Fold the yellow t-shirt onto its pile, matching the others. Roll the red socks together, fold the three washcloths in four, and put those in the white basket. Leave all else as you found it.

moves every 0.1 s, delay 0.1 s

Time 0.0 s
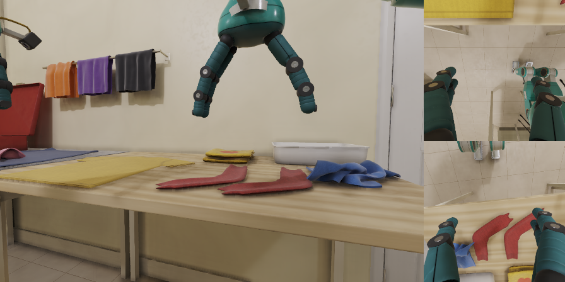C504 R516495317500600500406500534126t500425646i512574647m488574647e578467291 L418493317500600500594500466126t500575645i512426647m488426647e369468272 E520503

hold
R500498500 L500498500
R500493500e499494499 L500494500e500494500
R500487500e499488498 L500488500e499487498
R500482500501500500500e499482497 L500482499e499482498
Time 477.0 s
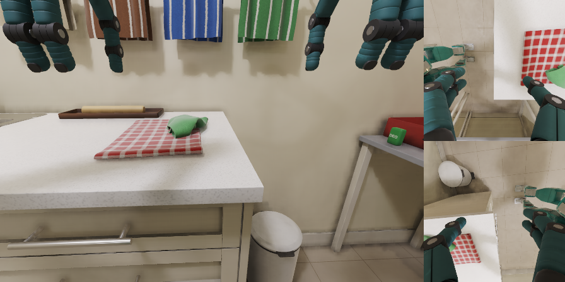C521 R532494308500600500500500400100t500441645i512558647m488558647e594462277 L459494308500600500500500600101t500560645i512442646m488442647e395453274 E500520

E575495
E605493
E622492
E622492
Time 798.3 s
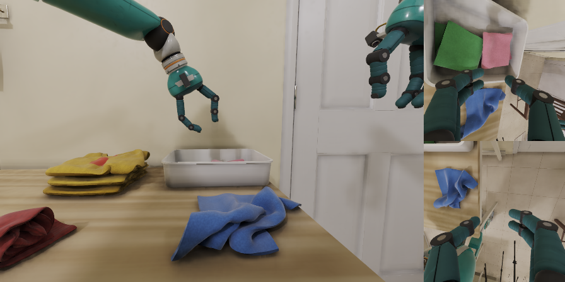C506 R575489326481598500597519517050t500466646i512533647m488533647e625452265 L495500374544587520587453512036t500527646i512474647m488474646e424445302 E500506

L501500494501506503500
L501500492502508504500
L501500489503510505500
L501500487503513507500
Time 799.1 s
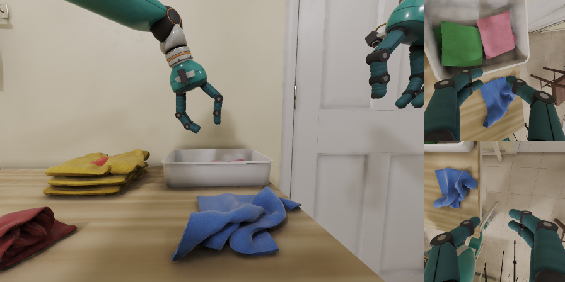C506 R575489326481598500597519517050t500466646i512533647m488533647e625452265 L495501364535593514592468478040t500529646i512472647m488472646e424443302 E500506

L502501484503517509500
L502501485504517509500
L502502485504517509500
L502502485503517508500
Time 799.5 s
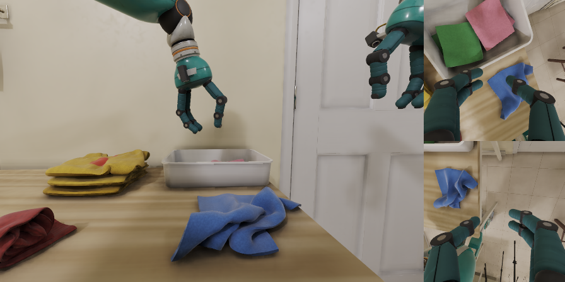C506 R575489326481598500597519517050t500466646i512533647m488533647e625452265 L496502357525596512587483453040t500529646i512472647m488472646e426439301 E500506

L502503485502517507500
L502504485501517507500
L502507485501517507500
L503509485500517506500
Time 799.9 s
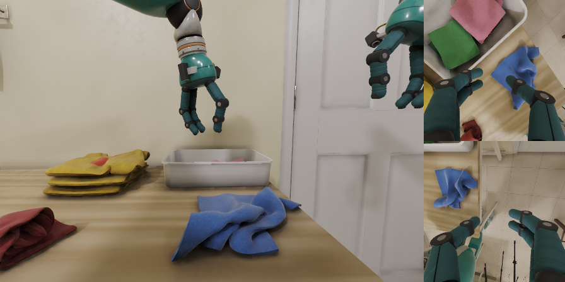C506 R575489326481598500597519517050t500466646i512533647m488533647e625452265 L496503351517598509573494431040t500529646i512472647m488472646e427438300 E500506

L503512485499517506500
L503514485500517506500e505501501
L502515487500517505500e506500501
L502516488500517505500e505503502
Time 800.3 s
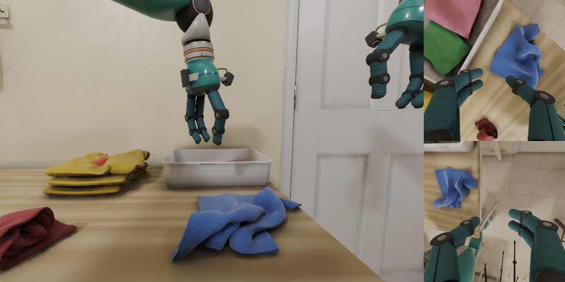C506 R575489326481598500597519517050t500466646i512533647m488533647e625452265 L497508344510599506552500415040t500529646i512472647m488472646e429439301 E500506

L502518490500517506500
L502519492499516506500
L502520494498514504500
L501520496498512503500
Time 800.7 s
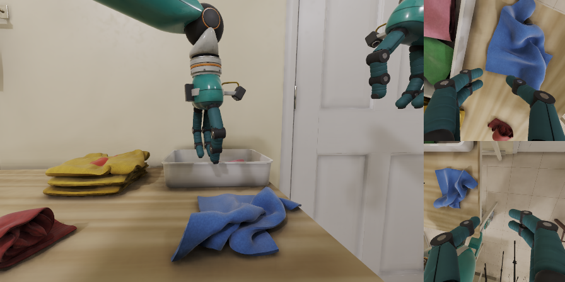C506 R575489326481598500597519517050t500466646i512533647m488533647e625452265 L498517340503600503530502404040t500529646i512472647m488472646e432442302 E500506

L500519498498509502500
L500517499499507501500
L501512499499505501500
L500508499
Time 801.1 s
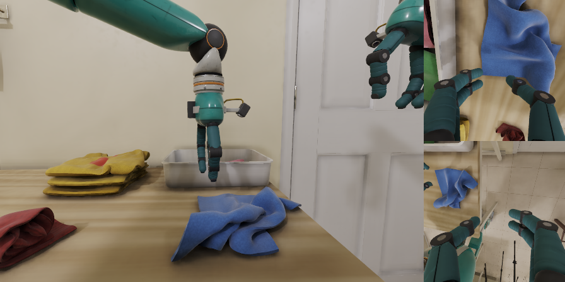C506 R575489326481598500597519517050t500466646i512533647m488533647e625452265 L498524339501600500516500401040t500529646i512472647m488472646e434447304 E500506

L500503500500501500500
hold
hold
hold
L499504500
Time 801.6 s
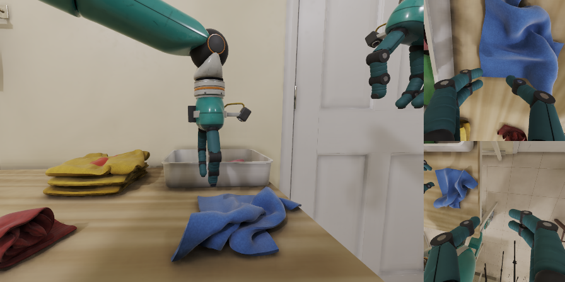C506 R575489326481598500597519517050t500466646i512533647m488533647e625452265 L498526339500600500515500401040t500529646i512472647m488472646e434448305 E500506

L499509500
L498514500
L498516500e501504501
L498516500
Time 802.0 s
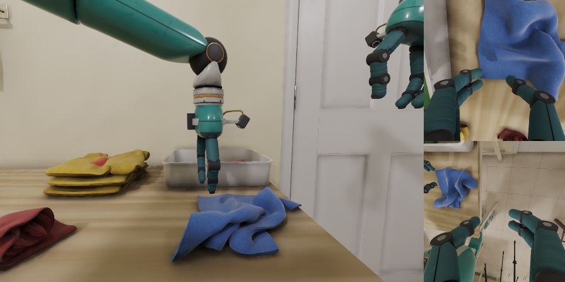C506 R575489326481598500597519517050t500466646i512533647m488533647e625452265 L498530339500600500515500401040t500529646i512472647m488472646e434450305 E500506

L498515500
L498513500500499500500
L498511500
hold
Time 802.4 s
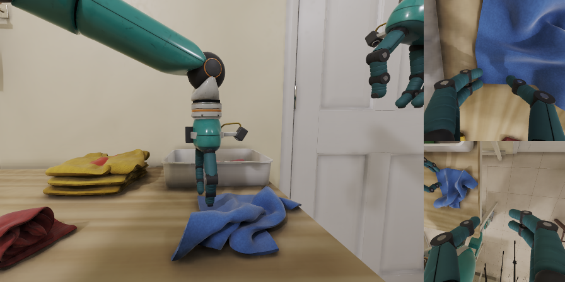C506 R575489326481598500597519517050t500466646i512533647m488533647e625452265 L497536339500600500516500401040t500529646i512472647m488472646e434452306 E500506

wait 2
L500500500
hold
L500501500
L500503500
L500503500
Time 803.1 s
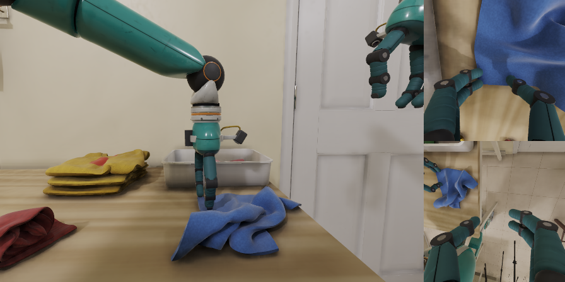C506 R575489326481598500597519517050t500466646i512533647m488533647e625452265 L497537339500600500516500401040t500529646i512472647m488472646e434453306 E500506

L500503500
L500503500
L500504500
hold
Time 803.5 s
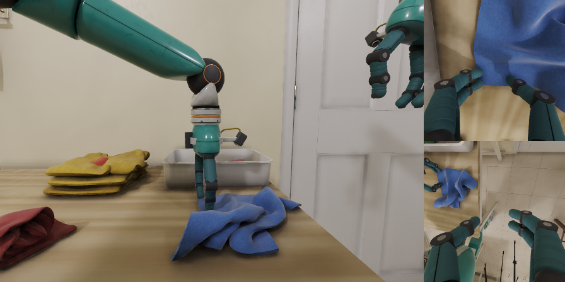C506 R575489326481598500597519517050t500466646i512533647m488533647e625452265 L497538339500600500516500401040t500529646i512472646m488472646e434454306 E500506

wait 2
Lt500497500i500502500m500502500
Lt500494498i500504499m500504499
Lt500487496i500509498m500509498
Lt500482495i500513497m500513497
Li500512498m500512498
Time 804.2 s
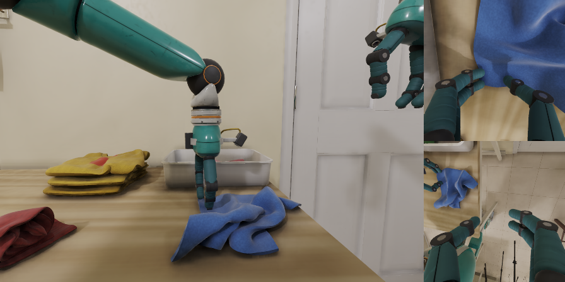C506 R575489326481598500597519517050t500466646i512533647m488533647e625452265 L497538339500600500516500401027t500521643i512477645m488477645e434454306 E500506

Lt500490497i500510498m500510498
Lt500496500i500506500m500505500
L500502499t500501502i500502501m500501501
Lt500503503i500499502m500499502
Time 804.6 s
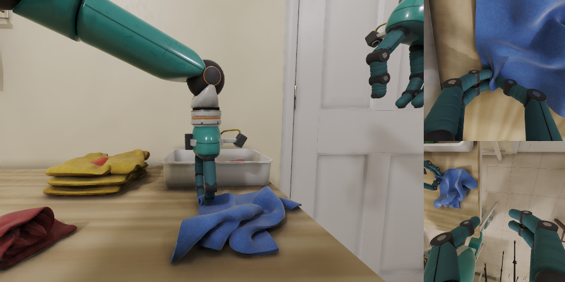C506 R575489326481598500597519517050t500466646i512533647m488533647e625452265 L497539339500600500516500401005t500510641i512488644m488487644e434454306 E500506

L500503500t500504503i500498502
Lm500499501
Lt500505502i500496501m500497501
L500503499t500508503i500494502m500494502
Lt500510503i500492502m500493502
L499503500t500510503i500492502m500493502
L499503500t500509503i500492502m500493502
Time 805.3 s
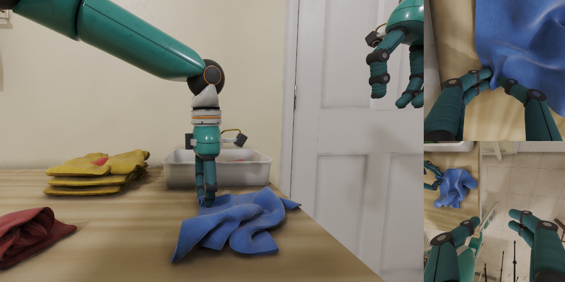C506 R575489326481598500597519517050t500466646i512533647m488533647e625452266 L497539339500600500516500401012t500514644i512485645m488485645e434454306 E500506

L499503500t500506503i500496502m500496502
Lt500500501i500500501m500500501
Lt500494498i500505499m500505499
L499503500t500489496i500510497m500510497
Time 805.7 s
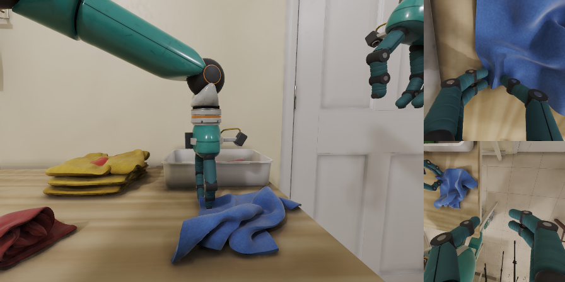C506 R575489326481598500597519517050t500466646i512533647m488533647e625452266 L497538339501600500516500401020t500518645i512481647m488481647e434454306 E500506

Lt500488496i500510497m500510497
Lt500488495i500510496m500510496
Lt500492497i500507498m500507498
L500502500t500497500i500504500m500504500
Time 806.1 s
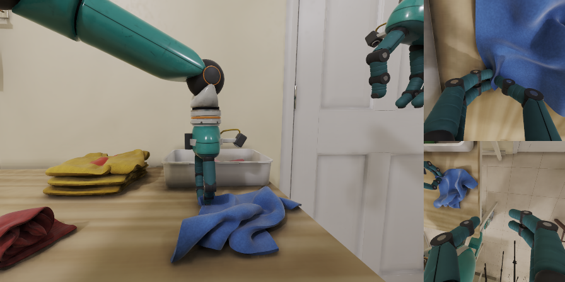C506 R575489326481598500597519517050t500466646i512533647m488533647e625452265 L496539339500600500516500401000t500508642i512490644m488490644e434454306 E500506

Lt500500501i500501501m500501501
L500502500t500501501i500500501m500499501
L500503500t500500501i500501500m500501500
hold
Lt500498500i500502500m500502500
Lt500492497i500506498m500506498
Lt500489495i500509497m500509497
L500503500i500509497
Lt500489495i500509497m500509497
Li500509497
L500502500
Lm500509496
L500503500i500510496
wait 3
R499500501500499500500t500501500i500499500m500499500 L500502499
R497501501501497500500t500506499i500496499m500495499 L499501499
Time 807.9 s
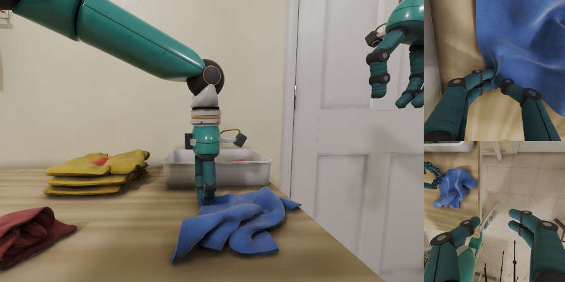C506 R575489326481598500597519517050t500466646i512533647m488533647e625452266 L497539339500600500516500401000t500507643i512492645m488492645e434454306 E500506

R494502502501495499500t500504500i500497500m500496500 L498499500500501500500
R491503502501493499500t500505499i500496499m500496499 L497498500
R488504503502490499500t500510498i500491499m500492499 L495496500500501499500m500509496
R486506504502488499500t500502500i500499500m500498500 L494495500500501498500
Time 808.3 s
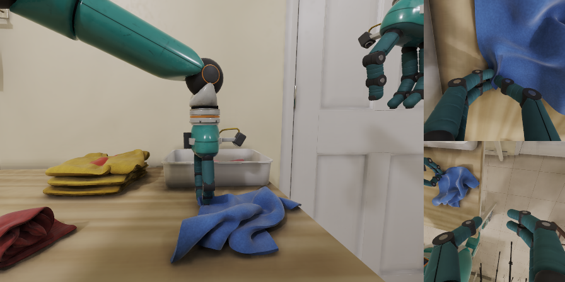C506 R572490327481598500595518524042t500470645i512530646m488529646e624453267 L496538339500600500515500401000t500507643i512492645m488492645e433454306 E500506

R484507505502487499500t500507498i500495499m500494499 L493496500500502498500
R483508505503486498500t500495501i500502501m500503501 L493498499
R482508505503485498500t500496501i500502501 L491498500500501499500
R482508505503485499500 L490499499500502499500
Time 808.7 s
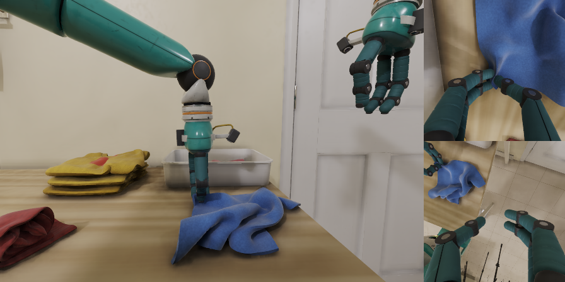C506 R565493329484599500588514546034t500475644i512526646m488525646e620455274 L493536338503600500513500401000t500507643i512492645m488492645e428453305 E500506

R482509505503485499500 L489499499
R482509504502485498500e491501511 L489499499499501500500
R483510504502486498500 L488499499499502499500
R483510505502486498500 L488500499500502499500
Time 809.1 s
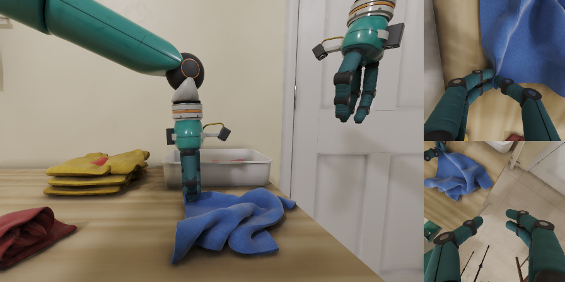C506 R558497331486599500577511563039t500471645i512528647m488528647e617456278 L488536338503600500511499401000t500507643i512492645m488492645e424453304 E500506

R482512505502486498500 L488500499
R482512505502486498500 L489500499500502500500
R483512505501486499500 L488500499500502499500
R483512505501486499500 L489500499e491495496
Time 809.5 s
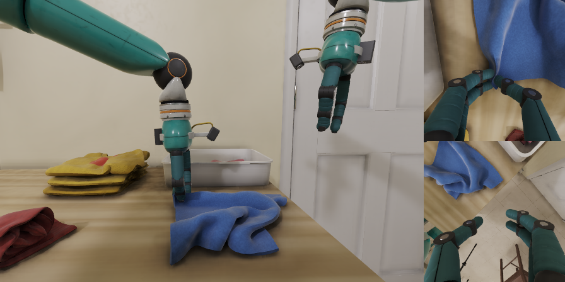C506 R550502333489599500562507579039t500471645i512528647m488528647e612458284 L483536338504600499508499400000t500507643i512492645m488492645e419453303 E500506

R482513504502486498500 L489500499500502499500e490497496
R482514503502486498500 L489499499e489499496
R482514503502486498500 L489500499500502500500
R481514503501487498500 L490500499500502500500
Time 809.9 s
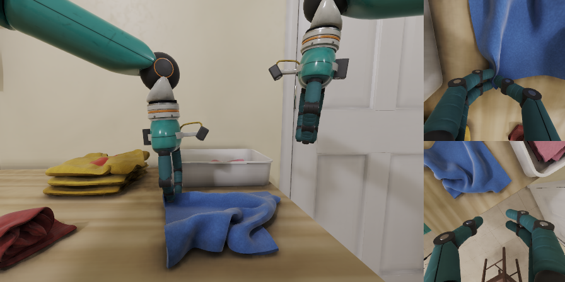C506 R542508335491600500543504590039t500471645i512528647m488528647e606461290 L478536337506600499505499400000t500507643i512492645m488492645e414452301 E500506

R480515502501488498500 L490501499500502500500
R480515502501488498500 L490500499500502499500
R482515502501488498500 L491500499500502499500
R483514502501490499500 L491500499
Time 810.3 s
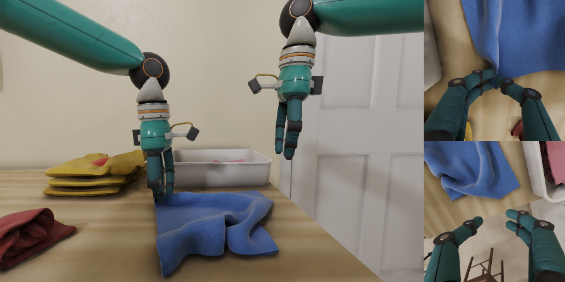C506 R534514336495600500525501597039t500471645i512528647m488528647e599464295 L474536337507600499502499400000t500507643i512492645m488492645e410452300 E500506

R486512501501492499500 L493500500500501500500
R489509500500493499500 L495500500500502500500
R492507500500495499500 L496500500
R495505501
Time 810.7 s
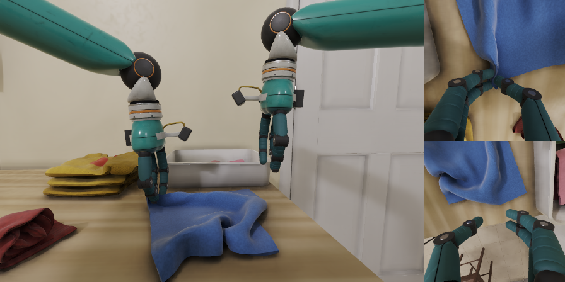C506 R528520336496600500511500599039t500471645i512528647m488528647e594467298 L471536336507600499500499400000t500507643i512492645m488492645e407452299 E500506

R498502500500499500500 L499500499
hold
R500500500 L500500500
hold
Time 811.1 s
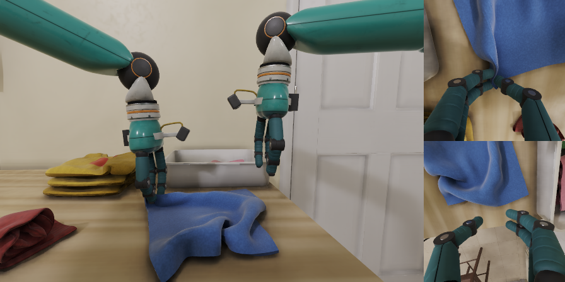C506 R526521336497600500509500600039t500471645i512528647m488528647e593468299 L470536336507600499499499400000t500507643i512492645m488492645e407452298 E500506

hold
R499500502502499500500
R498500504503497500500
R496501507505496500500
R494502510508494499500
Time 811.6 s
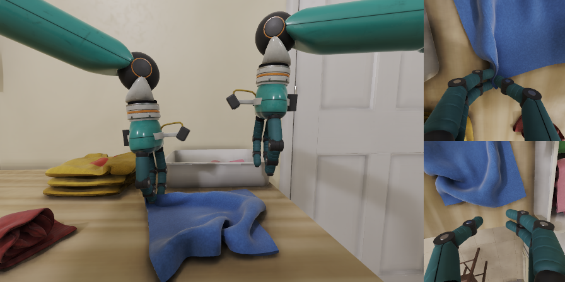C506 R525521338497600504505496600039t500471645i512528647m488528647e592468299 L470536336507600499499499400000t500507643i512492645m488492645e407452298 E500506

R493503511509493499500
R494503511509492500500
R494505510510492500500
R494506509510493499500
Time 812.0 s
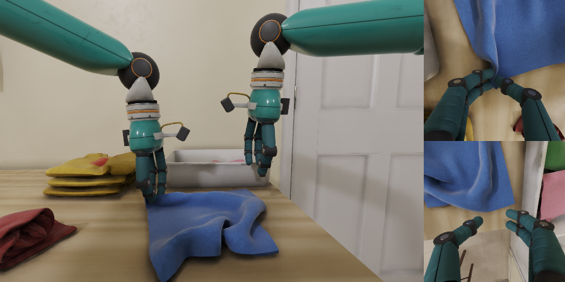C506 R523522343497599516495484599039t500471645i512528647m488528647e591468299 L470536336507600499499499400000t500507643i512492645m488492645e407452298 E500506

R493507508510492499500
R494508508509492500500e503501499
R495511507508493501500
R495513506507493501500
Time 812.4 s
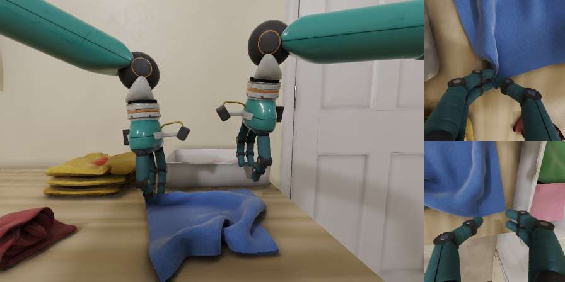C506 R520526347494595531482469593039t500471645i512528647m488528647e592470299 L470536336507600499499499400000t500507643i512492645m488492645e407452298 E500506

R495516505506493501500
R495517505505494501500
R497514503503495501500
R498509502502497501500
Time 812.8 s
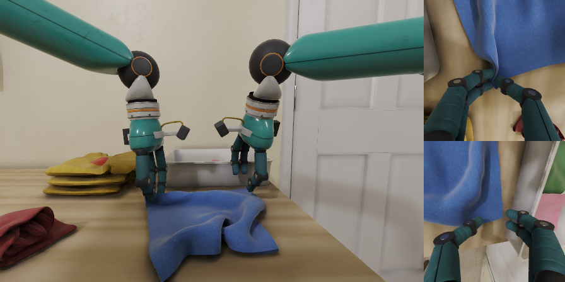C506 R518532349490593536475462589039t500471645i512528647m488528647e593473299 L470536336507600499499499400000t500507643i512492645m488492645e407452298 E500506

R500505501
hold
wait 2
R500501499
R500504497
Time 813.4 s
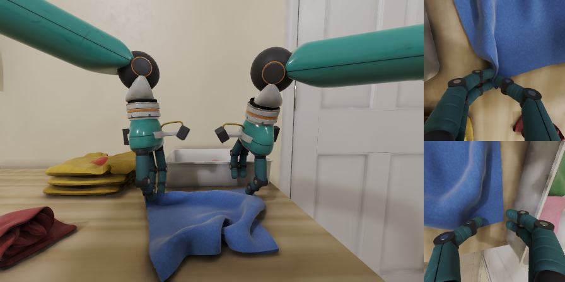C506 R518534349489592537473461588039t500471645i512528647m488528647e593475299 L470536336507600499499499400000t500507643i512492645m488492645e407452298 E500506

R501505496
R501505498
R500504500
hold
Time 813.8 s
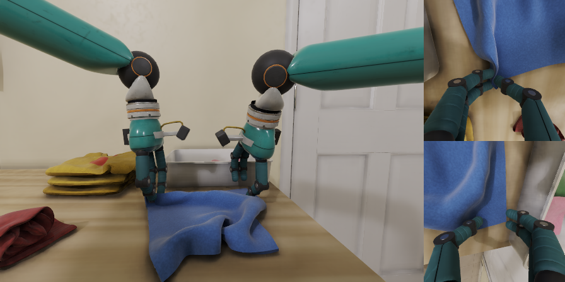C506 R518536348489592537473461588039t500471645i512528647m488528647e594476298 L470536336507600499499499400000t500507643i512492645m488492645e407452298 E500506

R499501501
R499502501
hold
hold
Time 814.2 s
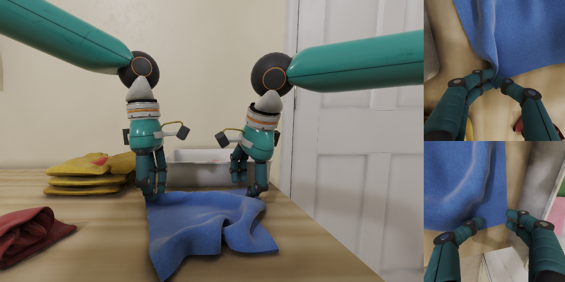C506 R518536349489592537474461588039t500471645i512528647m488528647e593476299 L470536336507600499499499400000t500507643i512492645m488492645e407452299 E500506

R500502499
R500502498499500500500t500499501
R500502496498501499500t500498501
R500502495497501499500
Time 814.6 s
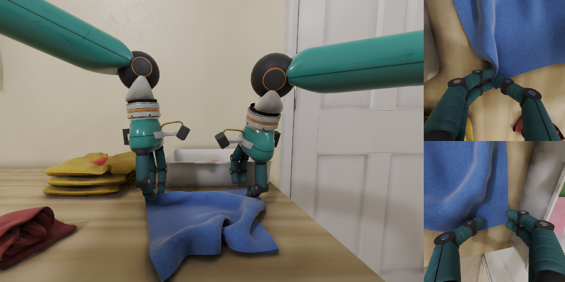C506 R518537348490593536474463589038t500473645i512528647m488528647e593476299 L470536336507600499499499400000t500507643i512492645m488492645e407452299 E500506

R500503496496501499500t500496501
R500503496495501499500
R500503495494501498500t500495501
R501504496494501498500t500494501
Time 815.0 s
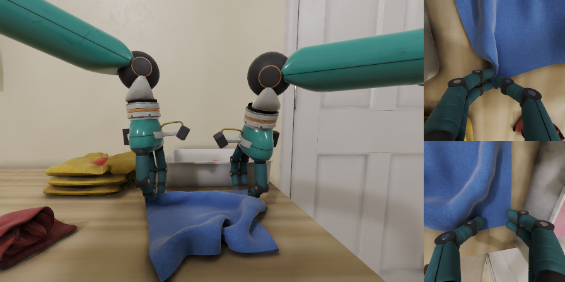C506 R518537346491595531474468591037t500473645i512528647m488528647e592476299 L470536336507600499499499400000t500507643i512492645m488492645e407452299 E500506

R501504496493501498500
R501503495493502498500t500493501
R500503495493501498500
R500503496492501498500t500493501
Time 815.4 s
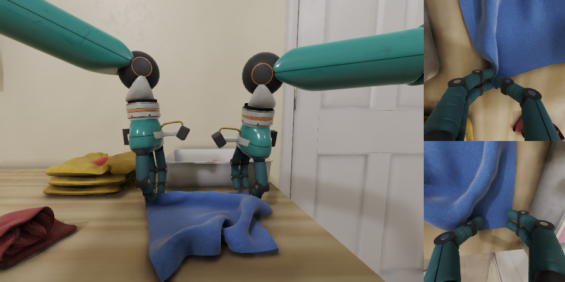C506 R518538344495598521476478594039t500472645i512528647m488528647e589476300 L470536336507600499499499400000t500507643i512492645m488492645e407452299 E500506

R500504496491501498500
R500503496491501498500
R501503496492501498500t500496501
R501503496491501498500
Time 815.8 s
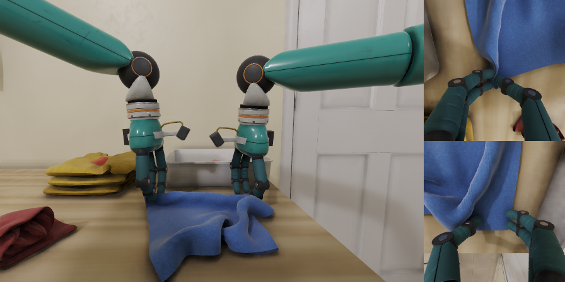C506 R518538342498600508477491597042t500469645i512528647m488528647e586476302 L470536336507600499499499400000t500507643i512492645m488492645e407452299 E500506

R500503496493501498500t500498501
R500502498t500499501
Rt500502500i500498500m500497500
R501502499499500500500t500507498i500495499m500494499
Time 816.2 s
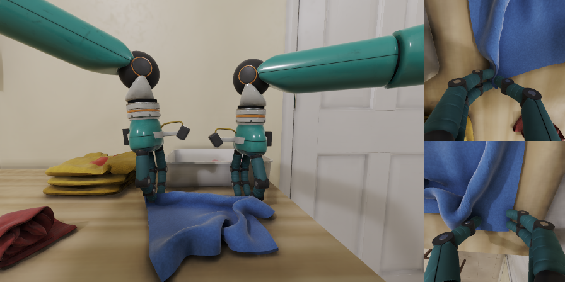C506 R518539341500600501478499597043t500468646i512528647m488528647e583476303 L470536336507600499499499400000t500507643i512492645m488492645e407452298 E500506

Rt500509498i500493499m500493499
R500502500t500506498m500495499
Rt500503500
R500501500
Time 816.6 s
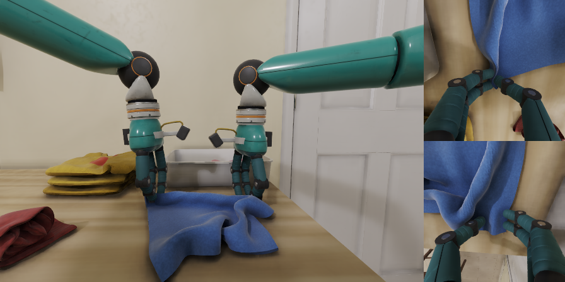C506 R518539341500600500478500597029t500476644i512522646m488522646e583477303 L470536336507600499499499400000t500507643i512492645m488492645e407452299 E500506

Rt500499501
hold
Rm500500501
Ri500500501
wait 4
R500503500i500501500m500501500
Ri500502500m500502500
Ri500501500m500500501
R500503499t500503500i500497500m500498500
Rt500509497i500493498m500493498
R500504500t500515495i500488496m500488496
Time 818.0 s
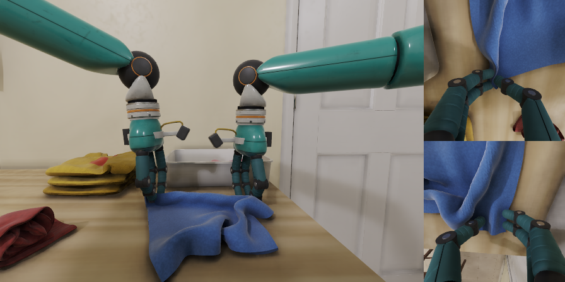C506 R518539341500600501478499597028t500476645i512521646m488521646e583477303 L470536336507600499499499400000t500507643i512492645m488492645e407452299 E500506

Rt500514495i500488496m500488496
Rt500511497i500491498m500491498
R501502499t500505499
Rt500501501i500498501m500498501
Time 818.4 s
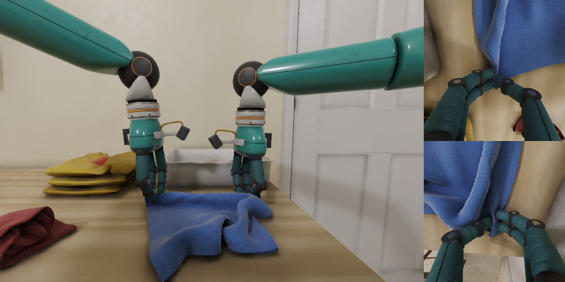C506 R518540341500600500478500597005t500489641i512510643m488511643e583477303 L470536336507600499499499400000t500507643i512492645m488492645e407452299 E500506

R501503500t500498502i500500502m500499502
R501504500t500497502i500501501m500501501
Rt500497502i500501501m500501501
Ri500502501m500502501
Rt500496503i500505503m500504503
R501504499t500498502i500503502m500502502
Rt500503500i500498500m500498500
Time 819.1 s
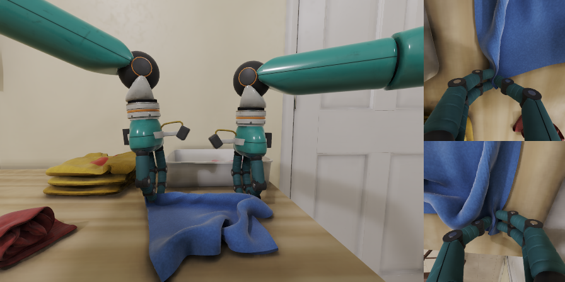C506 R518539341499600501478499597007t500487643i512511645m488511645e583477303 L470536336507600499499499400000t500507643i512492645m488492645e407452299 E500506

R501504500t500506498i500495499m500495499
Rt500504499i500496499m500496499
Rt500508497i500493498m500493498
Rt500510496i500492497m500492497
Rt500512495i500490497m500490497
Ri500490496m500490496
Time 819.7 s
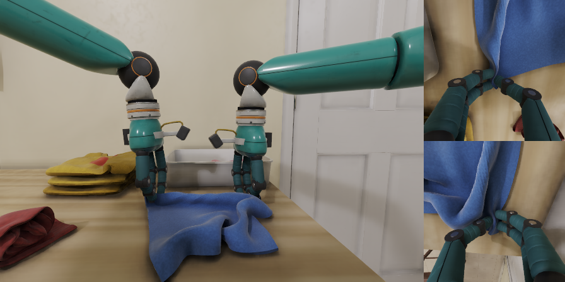C506 R518539341499600501478499597002t500490643i512509645m488509645e583477303 L470536336507600499499499400000t500507643i512492645m488492645e407452299 E500506

Rt500512495
Rm500490496
hold
Ri500490496
hold
hold
hold
R500503499
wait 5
R501500499500500500500 L500497500501500500500
R501496499501501500500 L500494500
R501490498502502500500 L501489500502500500500
R501483497502503501500t500512494m500490496 L501485499503500500500e500486496
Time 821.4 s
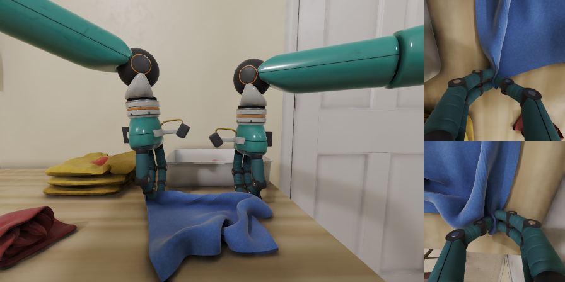C506 R518538341500600501478499598001t500490643i512509645m488509645e583476303 L470534336507600500499500400000t500507643i512492645m488492645e406451298 E500506

R501476495503503501500 L501479497504500501500e497485494
R502472493504504501500 L501476496504499501500e496485493
R502471492503505501500 L501475495504499501500
R502470491503505501500 L502474494504500501500
